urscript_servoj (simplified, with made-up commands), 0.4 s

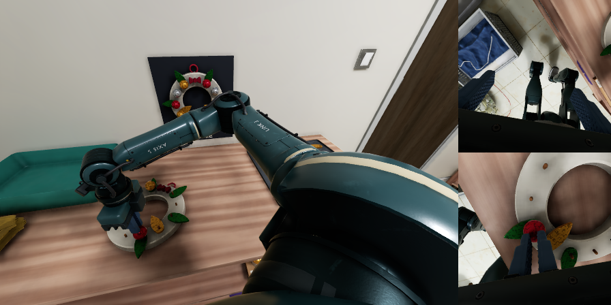R joints 95 31 -104 102 -88 78 25, 443 -100 84, 0 0 -100, 71 -70 0, 10. L joints 140 49 -108 110 -53 99 -121, 362 206 346, 0 0 -100, 0 -100 0, 110. Torso joints 340. Base. Head -50 35. Camera 86 -68 505, 53 -63 -57, -77 -64 0
right: servoj([1.6512, 0.5334, -1.8070, 1.7774, -1.5434, 1.3689, 0.4407])
right: rq_move(232)
left: servoj([2.4386, 0.8543, -1.8879, 1.9232, -0.9320, 1.7214, -2.1139])
left: rq_move(0)
set_torso([0.340])
set_base([0.000, 0.000, 0.0000])
set_head([-0.8740, 0.6119])

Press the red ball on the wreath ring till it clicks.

right: servoj([1.6513, 0.5341, -1.8072, 1.7787, -1.5439, 1.3686, 0.4411])
right: rq_move(255)
